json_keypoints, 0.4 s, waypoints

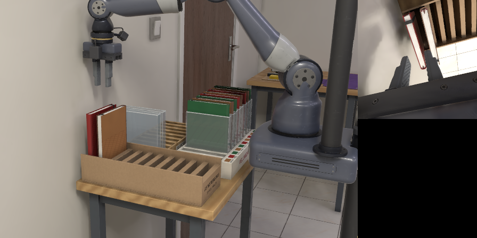R 612 223 296, 2 0 -100, -100 0 -2, 28. Base. Camera -142 1338 564, 39 -88 -28, -91 -41 2
{"arm": {"points": [610.0, 222.7, 416.0, 635.7, 223.0, 296.4, 588.1, 222.9, 295.7]}, "base": [0.0, 0.0, 0.000]}

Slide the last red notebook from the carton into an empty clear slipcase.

{"arm": {"points": [612.8, 223.8, 317.0, 638.7, 224.3, 197.5, 591.1, 224.2, 196.6]}, "base": [0.0, 0.1, 0.000]}
